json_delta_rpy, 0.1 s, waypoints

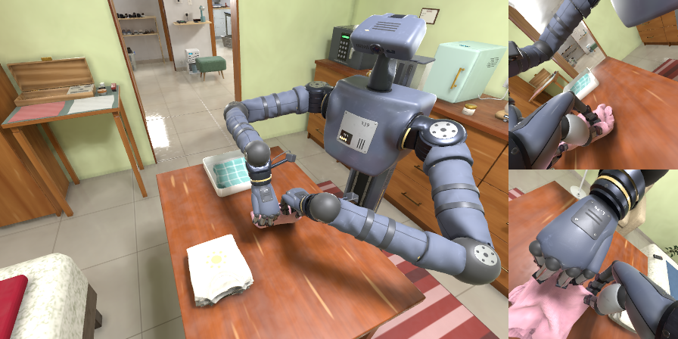R 500 -10 90, -8 -22 -97, 31 92 -23, 1, tips 17 36 125, 23 53 126, 8 51 127, -12 47 121, -28 49 109. L 406 22 87, -8 -22 -97, 31 92 -24, 1, tips 16 -35 125, 21 -51 126, 9 -52 126, -13 -48 122, -28 -49 109. Base. Camera 858 382 679, -49 -63 -60, -79 62 0

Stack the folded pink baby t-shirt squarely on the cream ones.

{"right": {"position": {"x": -3.3, "y": -10.2, "z": 28.7}, "rotation": {"roll": 2.4, "pitch": -0.6, "yaw": 0.2}, "grip": 0.00, "thumb": {"thumb_x": 3.2, "thumb_y": 39.0, "thumb_z": -20.4}, "index": {"index_x": -3.7, "index_y": -21.8, "index_z": -10.3}, "middle": {"middle_x": -3.0, "middle_y": -14.2, "middle_z": -7.8}, "ring": {"ring_x": 0.0, "ring_y": -0.1, "ring_z": 0.0}, "little": {"little_x": 0.2, "little_y": 0.2, "little_z": 0.0}}, "left": {"position": {"x": -3.2, "y": -10.6, "z": 28.5}, "rotation": {"roll": 2.5, "pitch": -0.9, "yaw": 0.3}, "grip": 0.00, "thumb": {"thumb_x": 3.9, "thumb_y": -38.9, "thumb_z": -20.5}, "index": {"index_x": -2.6, "index_y": 22.8, "index_z": -11.3}, "middle": {"middle_x": -3.6, "middle_y": 12.6, "middle_z": -6.3}, "ring": {"ring_x": 0.3, "ring_y": 1.2, "ring_z": -0.5}, "little": {"little_x": 0.5, "little_y": 0.0, "little_z": -0.1}}, "base": {"forward": 0.1, "left": 0.0, "turn_left": 0.0}}
